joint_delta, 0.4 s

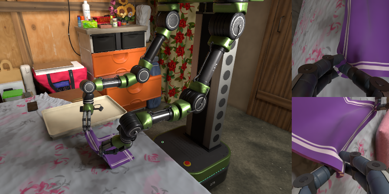R joints 0 27 67 9 -88 -64, 693 -106 585, 35 69 -64, 26 58 77, 0, tips 0 -5 146, 12 6 147, -12 8 147. L joints 2 22 73 24 -94 -22, 692 123 584, 61 -53 -59, -69 0 -72, 0, tips 0 5 144, 12 -2 147, -12 -3 147. Torso joints 368. Base. Camera 911 847 1192, -48 -77 -41, -85 53 0

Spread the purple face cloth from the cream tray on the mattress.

R483461554430577358500t500529481i500476487m500475487 L499482512499501501500t500475484i500522487m500523487 B500500500
